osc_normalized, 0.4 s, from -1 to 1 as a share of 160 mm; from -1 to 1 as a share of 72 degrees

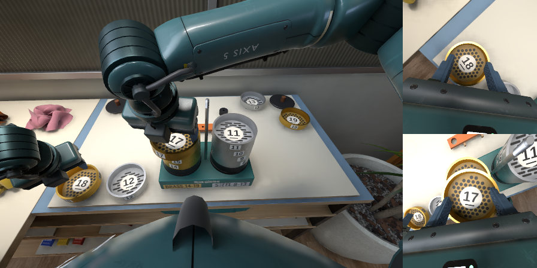R 365 47 207, 37 -7 -93, -18 -98 0, 77. L 355 336 84, 36 25 -90, 58 -81 1, 60. Base. Head -2 47. Camera 109 -3 481, 68 -2 -73, -3 -100 0

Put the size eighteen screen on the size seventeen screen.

[0.147, -0.018, -0.021, 0.000, 0.000, 0.000, -0.48, -0.007, -0.004, -0.123, -0.007, -0.007, -0.001, -0.09, 0.000, 0.000, 0.000, 0.000, 0.000]
